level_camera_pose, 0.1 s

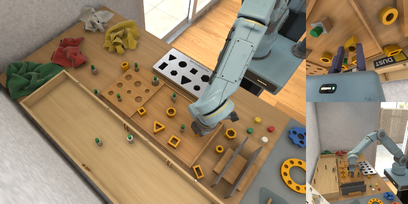R 146 680 265, 0 100 0, 41 0 -91, 31. Base. Camera 737, -3 87 50, 100 3 0
R537670316500600500541500409031 B500500500

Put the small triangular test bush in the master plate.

R536667318500600500541500409000
